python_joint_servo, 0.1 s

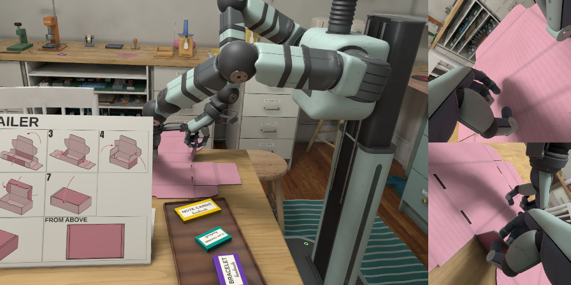R joints 122 -5 38 121 40 31 18, 436 -35 783, 0 0 -100, 99 14 0, 0, tips 15 33 90, 16 47 90, 6 36 62, -8 34 55. L joints 100 3 37 65 1 -26 -75, 571 -29 762, -1 0 -100, -25 97 0, 15, tips 14 -20 90, 14 -59 91, 5 -36 62, -8 -34 56. Torso joints 656. Base. Camera 514 985 1271, -12 -90 -41, -99 10 6
right.servo_j([2.121, -0.089, 0.661, 2.118, 0.695, 0.541, 0.311])
right.gripper.move(0.000)
right.move_thumb(0.015, 0.033, 0.090)
right.move_index(0.016, 0.047, 0.090)
right.move_middle(0.006, 0.036, 0.062)
right.move_ring(-0.008, 0.034, 0.055)
left.servo_j([1.738, 0.049, 0.641, 1.129, 0.020, -0.455, -1.312])
left.gripper.move(0.015)
left.move_thumb(0.014, -0.020, 0.090)
left.move_index(0.014, -0.059, 0.091)
left.move_middle(0.005, -0.036, 0.062)
left.move_ring(-0.008, -0.034, 0.056)
torso.move(0.656)
base.move(0.000, 0.000, 0.000)

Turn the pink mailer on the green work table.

right.servo_j([2.129, 0.018, 0.590, 2.159, 0.552, 0.589, 0.085])
right.move_thumb(0.017, 0.043, 0.084)
right.move_index(0.018, 0.038, 0.085)
right.move_middle(0.005, 0.036, 0.060)
right.move_ring(-0.008, 0.034, 0.052)
left.servo_j([1.733, 0.027, 0.652, 1.116, 0.036, -0.436, -1.283])
left.move_thumb(0.014, -0.020, 0.091)
left.move_middle(0.005, -0.036, 0.063)
left.move_ring(-0.008, -0.033, 0.055)
